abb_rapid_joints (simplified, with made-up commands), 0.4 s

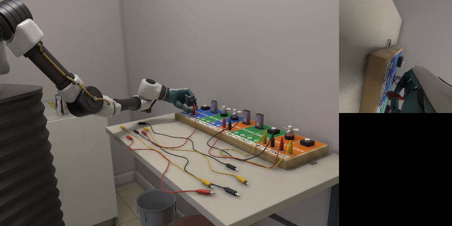R joints 24 18 57 -51 -50 10, 539 -548 912, -14 -87 -48, 98 -17 2, 0, tips 18 36 106, 18 57 108, 7 45 63, -10 43 56, -22 42 51. Torso joints 412. Base. Camera -611 -990 1261, 86 42 -28, 43 -90 -5
MoveAbsJ [24.4,17.9,57.2,-51.5,-49.6,10.0], v10, fine, tool0;
g_MoveTo 0.1;
Set_thumb [17.6,35.6,106.1];
Set_index [18.5,56.6,107.7];
Set_middle [6.5,44.9,62.9];
Set_ring [-9.9,42.7,56.3];
Set_little [-21.8,42.0,51.3];
Set_torso [412.1];
Set_base [0.0,0.0,0.0];

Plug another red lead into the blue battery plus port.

MoveAbsJ [24.6,17.8,54.3,-53.3,-48.0,12.7], v30, fine, tool0;
g_MoveTo 0.0;
Set_thumb [20.5,54.9,94.9];
Set_index [22.5,38.7,95.7];
Set_middle [6.5,45.1,63.6];
Set_ring [-10.0,43.0,56.5];
Set_little [-21.8,41.6,51.9];
